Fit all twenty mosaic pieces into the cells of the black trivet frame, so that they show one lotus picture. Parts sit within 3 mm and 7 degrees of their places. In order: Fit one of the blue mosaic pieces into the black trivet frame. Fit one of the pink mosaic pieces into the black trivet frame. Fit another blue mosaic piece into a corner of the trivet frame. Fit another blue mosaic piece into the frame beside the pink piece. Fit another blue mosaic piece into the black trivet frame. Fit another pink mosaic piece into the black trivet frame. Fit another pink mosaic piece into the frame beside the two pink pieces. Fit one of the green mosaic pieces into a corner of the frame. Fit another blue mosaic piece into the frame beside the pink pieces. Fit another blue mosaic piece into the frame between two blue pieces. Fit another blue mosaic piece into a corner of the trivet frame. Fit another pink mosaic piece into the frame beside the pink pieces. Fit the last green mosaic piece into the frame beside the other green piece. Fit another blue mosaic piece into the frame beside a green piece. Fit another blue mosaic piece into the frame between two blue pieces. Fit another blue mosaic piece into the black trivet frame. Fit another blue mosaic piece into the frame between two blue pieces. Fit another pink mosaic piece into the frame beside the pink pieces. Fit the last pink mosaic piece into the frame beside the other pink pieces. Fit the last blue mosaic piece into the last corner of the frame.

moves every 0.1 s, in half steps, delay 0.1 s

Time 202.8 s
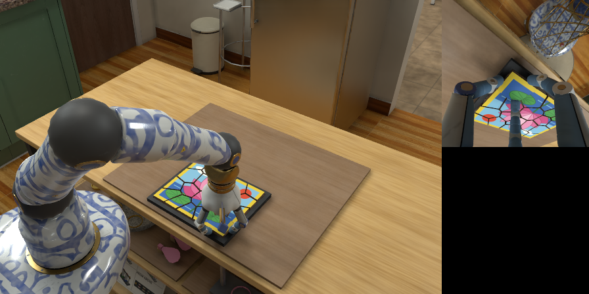C539 R496692424497599514412491546048t500468646i528516647m472516647e450583373

R494480508t500494500i505503500m494503500
R492490514t500489500i509505500m490506500
R485482526t500485500i513508500m487508500
R473464539498500499500t500488500
R459450557496500499500
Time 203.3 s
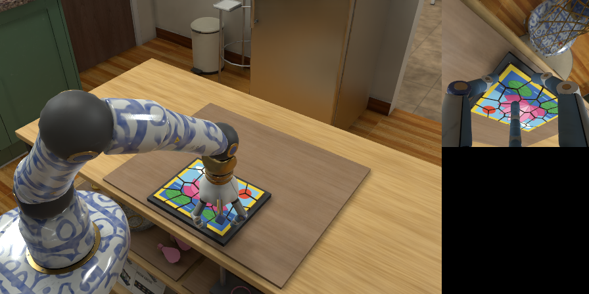C539 R493685428498599513412492546077t500453646i540523647m460523647e445578376

R450446570496500499500m497502500
R441448581496500499500
R436450587497500500500
R430454595496500502500
R427458603494500501500
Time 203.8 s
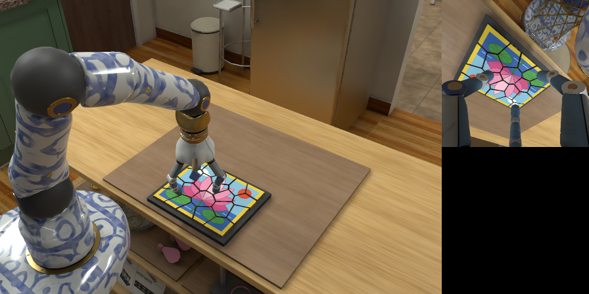C539 R479672445499600509412495547083t500450646i543525647m457525647e434569390

R421464611494500501500
R420470615494500501500
R418476621496500502500
R417482626496498502500e498496546
R423490615496498502500e506500542
